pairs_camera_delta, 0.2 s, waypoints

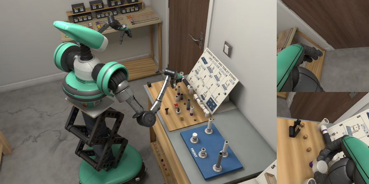R 250 -48 1784, 9 74 67, 43 -63 64, 20, tips 15 30 124, 24 64 125, 6 66 125, -9 41 58, -21 41 52. L -98 -410 1964, 7 75 66, -63 55 -55, 96, tips 15 12 123, 21 -106 124, 4 -106 125, -13 -107 122, -28 -104 102. Base. Camera 1298, -7 -75 -66

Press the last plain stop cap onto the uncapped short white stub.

R: position x=+12 y=+37 z=-45 rotation rx=+0.0 ry=+1.9 rz=+2.4 grip=-15 thumb thumb_x=+1 thumb_y=+9 thumb_z=-2 index index_x=-1 index_y=-5 index_z=-1 middle middle_x=+0 middle_y=-5 middle_z=-2 ring ring_x=-1 ring_y=+0 ring_z=-1 little little_x=+0 little_y=+1 little_z=-1 | L: position x=+0 y=+0 z=+0 | base forward=+0 left=+0 turn_left=+0.0
